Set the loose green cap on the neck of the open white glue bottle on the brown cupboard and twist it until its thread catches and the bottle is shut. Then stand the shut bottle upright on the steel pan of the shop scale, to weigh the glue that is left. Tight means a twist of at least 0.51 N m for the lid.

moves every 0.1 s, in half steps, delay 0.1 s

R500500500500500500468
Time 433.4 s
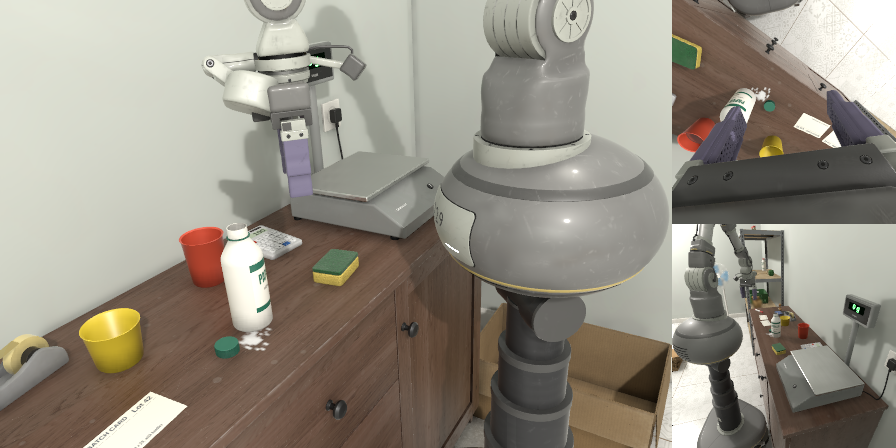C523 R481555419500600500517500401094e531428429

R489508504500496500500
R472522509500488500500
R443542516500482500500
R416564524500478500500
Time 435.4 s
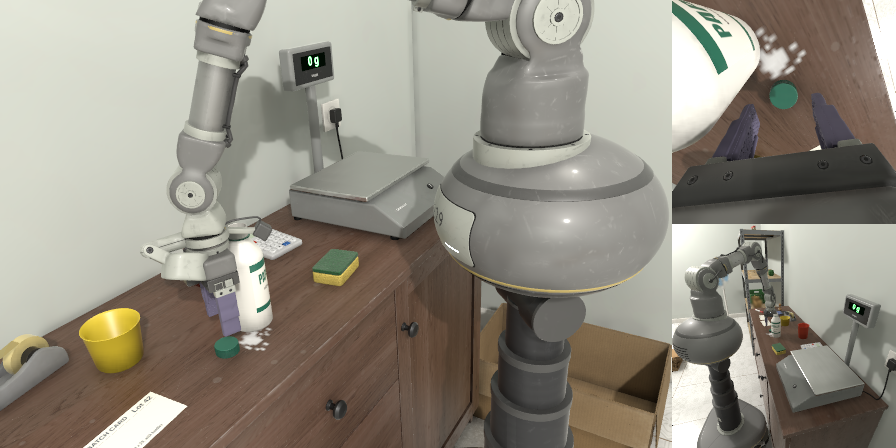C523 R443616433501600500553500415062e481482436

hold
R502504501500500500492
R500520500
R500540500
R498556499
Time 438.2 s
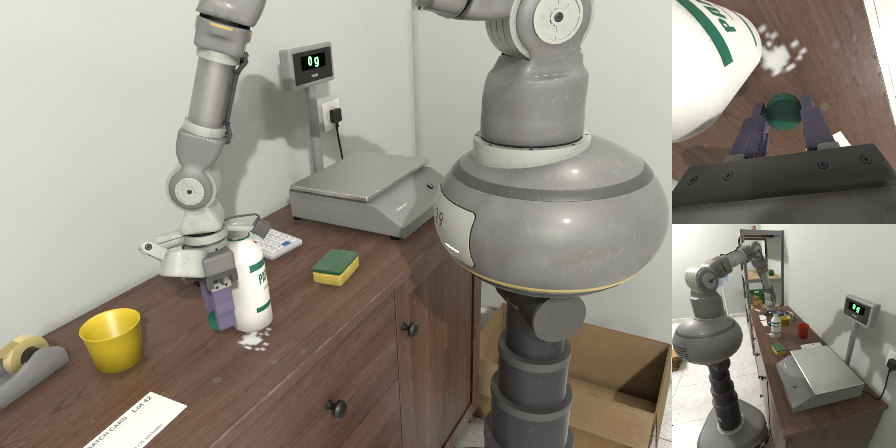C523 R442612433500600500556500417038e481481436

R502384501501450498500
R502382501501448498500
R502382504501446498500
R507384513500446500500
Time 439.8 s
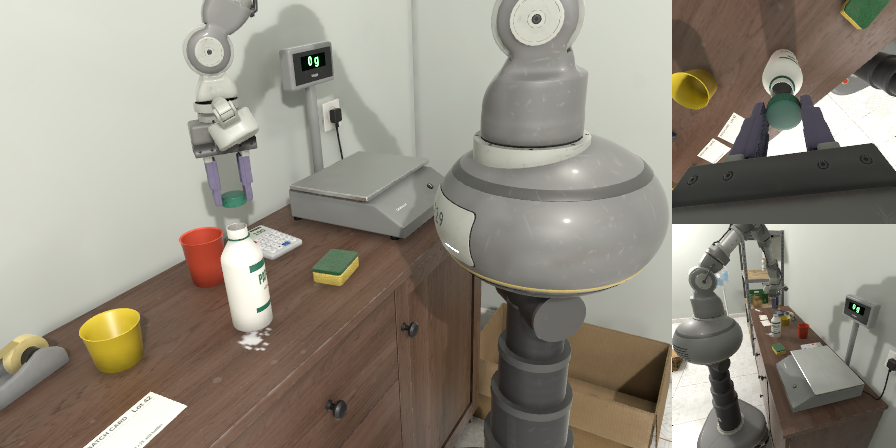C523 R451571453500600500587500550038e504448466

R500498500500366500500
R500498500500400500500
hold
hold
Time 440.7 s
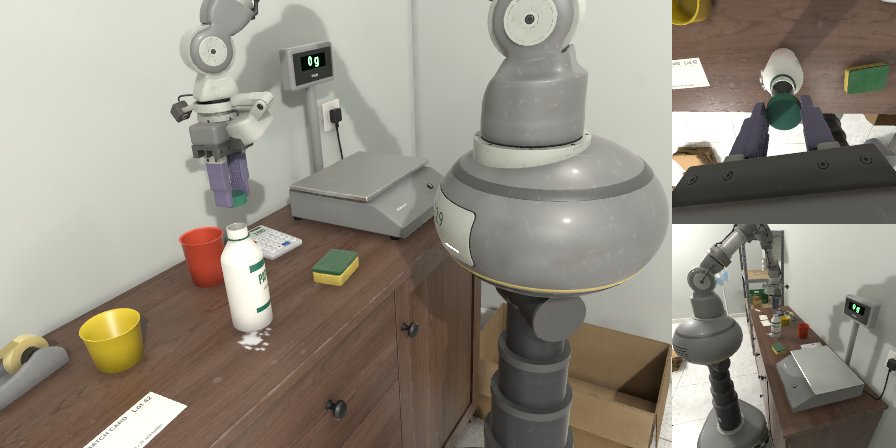C523 R451571453500600500541500591038e504450472

R496532502
R494546501
R494550501
R497542500
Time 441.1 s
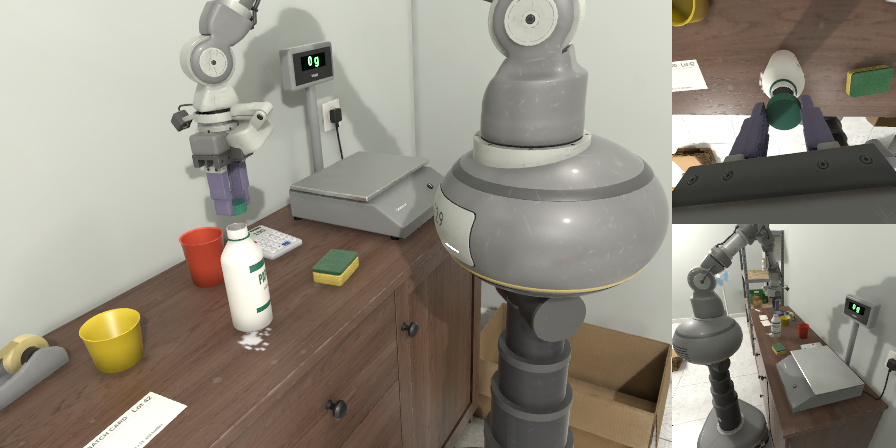C523 R450577453500600500541500591038e501454473

R500532500
R500522500502510501500
R500516500500522500500
R501512498500536500500
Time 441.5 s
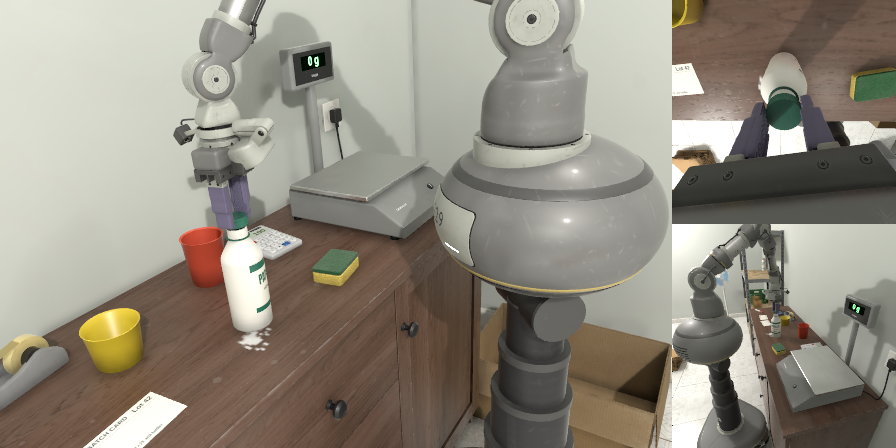C523 R450581453500600500544500590038e499456472

R500510500500546500500
R502510501500550500500
R502510501500552500500
R500510500500554500500
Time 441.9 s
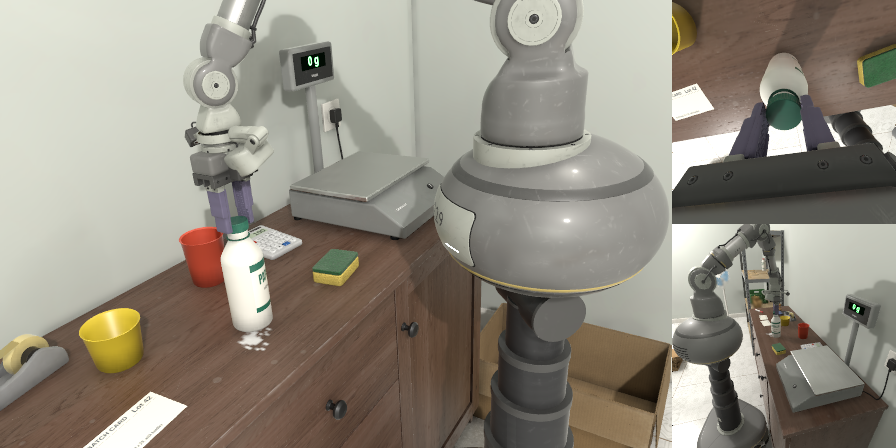C523 R450583453500600500562500578038e498456470

R500508500500552500500
R500506500500538500500
hold
hold
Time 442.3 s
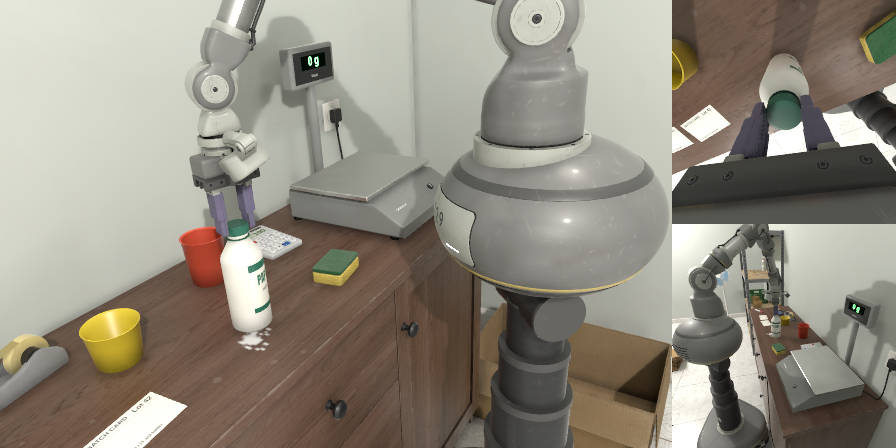C523 R450584453500600500581500559038e497456466

hold
hold
R503508500500516500500
R503514500500536500500
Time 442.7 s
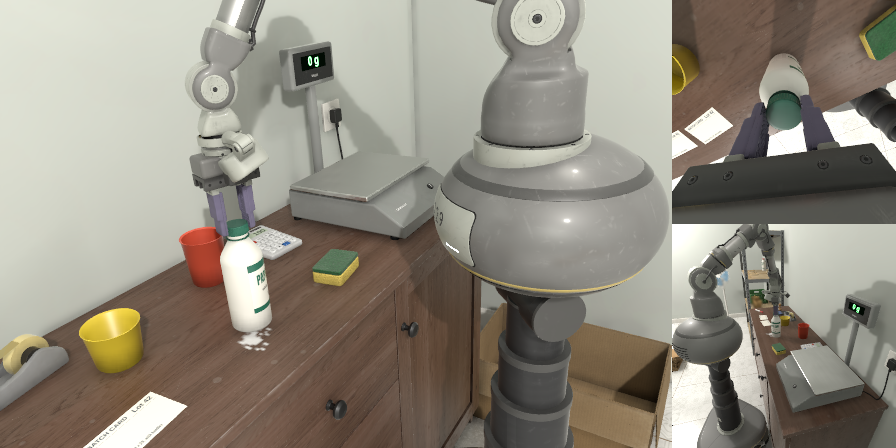C523 R450584453500600500582500557038e497456466

R503514500500576500500
R504516501500610500500
R504516501500636500500
R504516501500650500500
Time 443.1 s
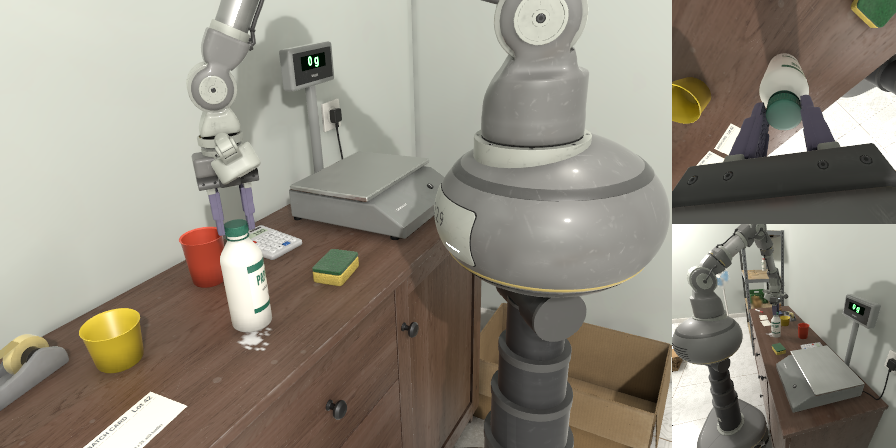C523 R450584453500600500599500513038e496455461

R504516501500654500500
R504516501500656500500
R504516501500656500500
R504516498500656500500
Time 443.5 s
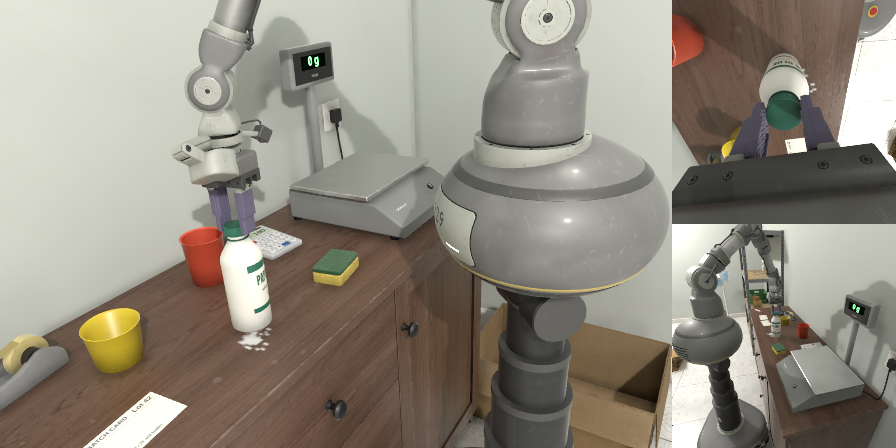C523 R450584453500600500577500436038e495454452

R504516498500656500500
R504516498500656500500
R503516500500656500500
R503516500500654500500e489518434
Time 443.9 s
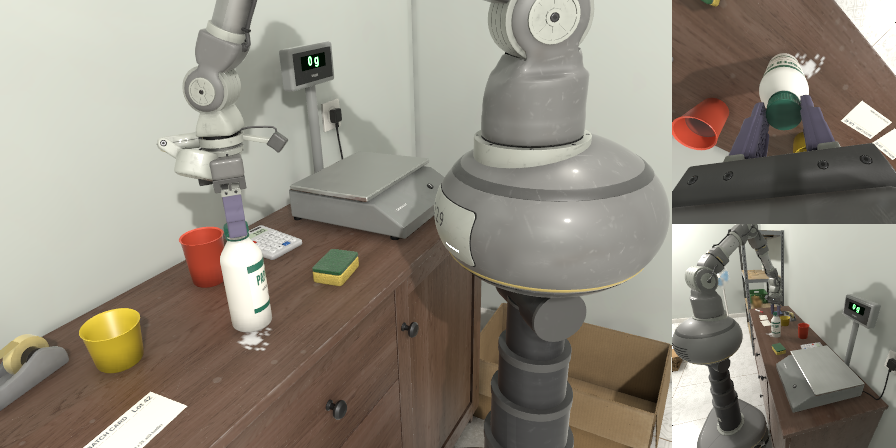C523 R450585453500600499504499400038e495455444

R501516498501654498500e490520433
R501516498501656498500e490522430
R501516498501656498500
R501516498501656498500
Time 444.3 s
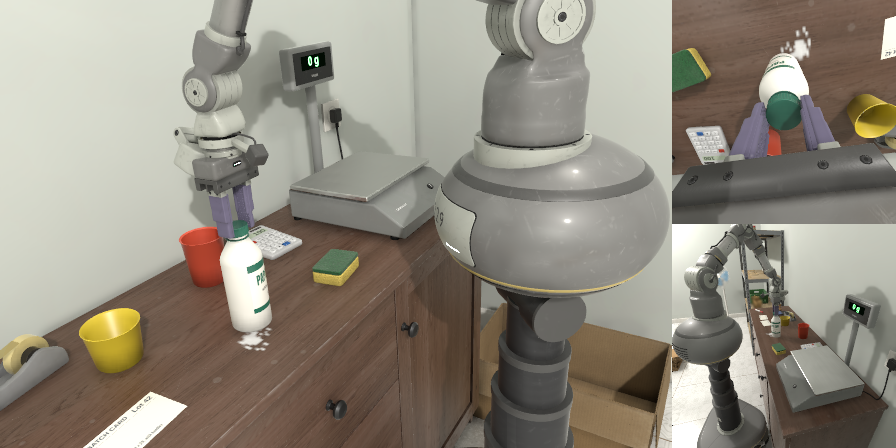C523 R450585452499600500429499430038e494456434

R500516500501656498500
R500514500500648500500
R502508501500610500500
R502504501500564500512
